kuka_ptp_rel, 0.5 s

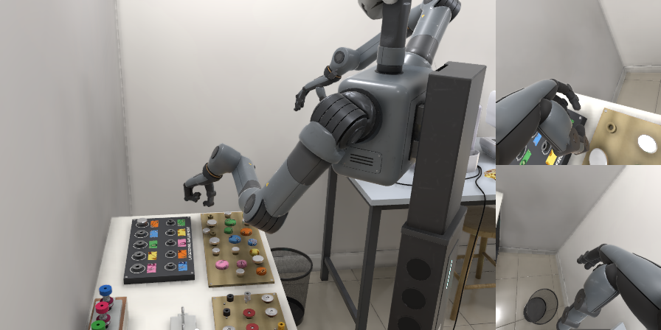R joints 18 140 -52 122 -34 14 156, 444 -413 306, 0 0 -100, 100 0 0, 96, tips 17 -13 122, 29 106 123, 6 107 125, -18 107 121. L joints 27 16 -46 84 -1 -70 59, 611 44 61, 1 0 -100, -100 -8 -1, 15, tips 17 -25 108, 26 -68 109, 6 -44 75, -13 -40 67. Torso joints 689. Base. Camera -337 1243 818, 50 -78 -37, -84 -54 2

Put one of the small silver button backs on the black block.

R: PTP_REL {A1 -0.21, A2 0.00, A3 0.18, A4 0.01, A5 -0.05, A6 -0.09, A7 0.11}
L: PTP_REL {A1 -0.76, A2 -2.88, A3 -9.73, A4 1.45, A5 -4.62, A6 -3.89, A7 10.10}
L: GRIP(14.7)
